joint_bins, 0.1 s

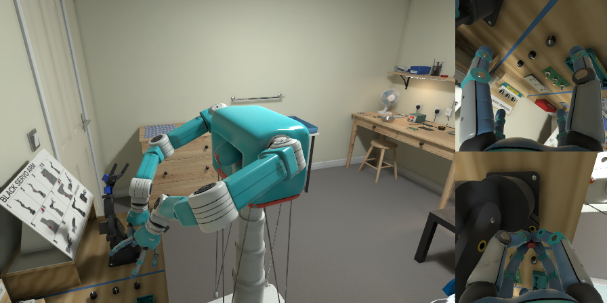R joints 70 13 -74 70 60 -80 -57, 496 -7 901, 18 -2 -98, -61 78 -13, 8, tips 0 -9 122, 9 0 123, 0 12 122, -12 0 122. L joints 79 43 -99 106 -141 59 -86, 517 144 934, 57 -6 -82, -82 10 -57, 126, tips 0 73 123, 73 0 123, 0 -73 123, -73 0 123. Torso joints 539. Base. Camera 504 897 1595, -37 -85 -38, -92 39 0

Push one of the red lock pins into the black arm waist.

128 128 128 128 128 128 128 0 128 128 128 128 128 128 128 128 128 128 128 128 128 128 128 128 128 128 128 255 128 128 128 128 128 128 128 128 128 128 128 128 128 128 128 128
